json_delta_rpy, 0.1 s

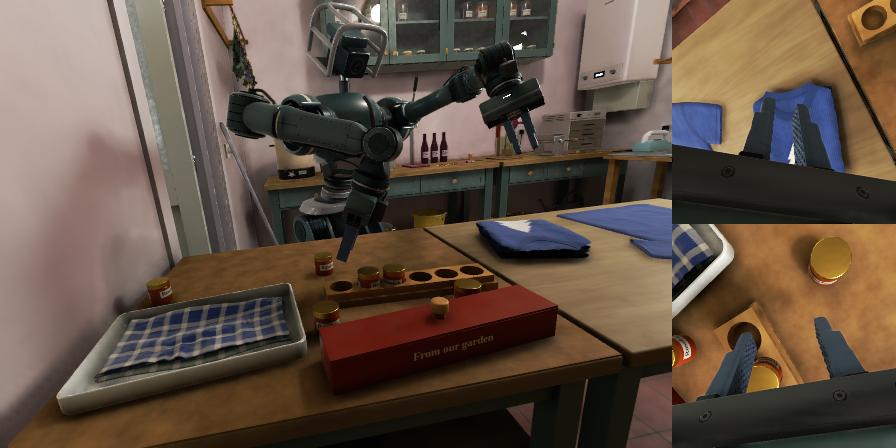R 452 -401 901, -29 -24 -93, -62 79 -1, 57. L 631 -48 1066, 43 -19 -88, -88 -29 -36, 18. Base. Camera 888 -767 1105, -76 60 -26, 64 77 -8

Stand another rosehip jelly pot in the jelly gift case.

{"right": {"position": {"x": -19.9, "y": 1.4, "z": -0.2}, "rotation": {"roll": 1.0, "pitch": -1.6, "yaw": 0.2}}}
